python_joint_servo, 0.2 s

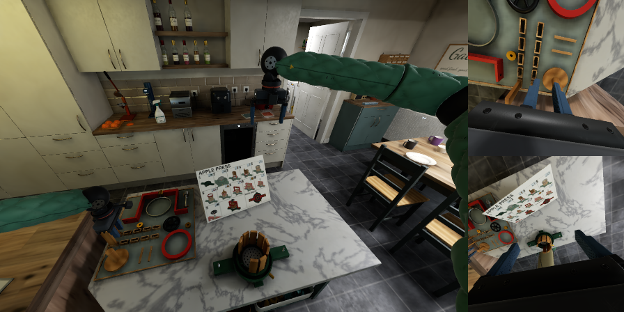R joints 108 46 -92 103 -76 97 -122, 760 -205 572, 0 0 -100, 0 -100 0, 110. L joints 94 74 -121 119 77 -65 -39, 594 449 162, 0 -1 -100, -100 -7 0, 26. Torso joints 905. Base. Camera 153 -7 822, 82 -9 -56, -10 -99 0
right.servo_j([1.880, 0.805, -1.614, 1.803, -1.326, 1.692, -2.132])
right.gripper.move(0.110)
left.servo_j([1.646, 1.295, -2.117, 2.073, 1.346, -1.142, -0.679])
left.gripper.move(0.026)
torso.move(0.905)
base.move(0.000, 0.000, 0.000)

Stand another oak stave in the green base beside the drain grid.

right.servo_j([1.880, 0.805, -1.615, 1.802, -1.326, 1.692, -2.133])
left.servo_j([1.636, 1.337, -2.096, 1.992, 1.372, -1.136, -0.777])
